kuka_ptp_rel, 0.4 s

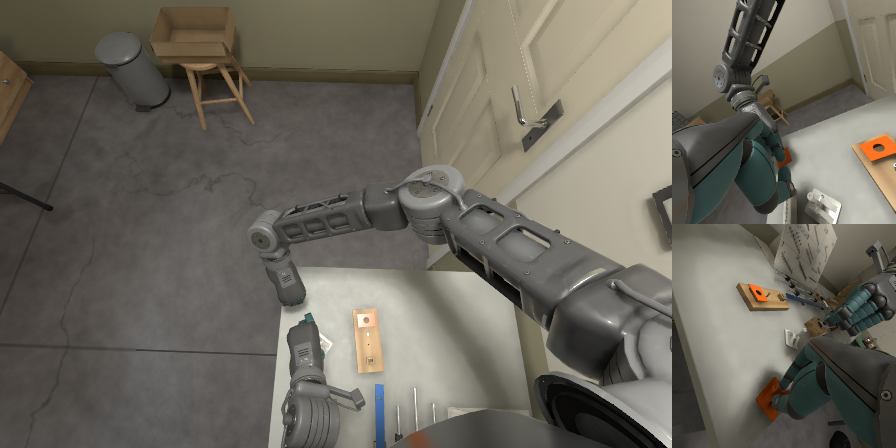R joints 57 9 -101 61 105 -76 -136, 373 12 26, 0 20 -98, -100 1 0, 2, tips 17 36 124, 16 61 125, 7 44 67, -10 41 60. L joints -36 13 -42 124 -39 -47 38, 251 8 96, 15 -9 -98, -96 24 -17, 2, tips 18 -35 106, 18 -59 108, 7 -44 74, -10 -40 66. Torso joints 486. Base. Camera 209 -28 844, 31 -18 -93, -50 -87 0

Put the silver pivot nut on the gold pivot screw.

R: PTP_REL {A1 -0.12, A2 -0.15, A3 -0.02, A4 -0.28, A5 -0.01, A6 0.05, A7 -0.14}
R: GRIP(0.0)
R: SET_middle({middle_x 0.1, middle_y 0.1, middle_z -1.5})
R: SET_ring({ring_x 0.0, ring_y 1.0, ring_z -1.2})
L: PTP_REL {A1 7.26, A2 -6.49, A3 -14.58, A4 -9.63, A5 -10.21, A6 -14.20, A7 -1.03}
L: GRIP(1.5)
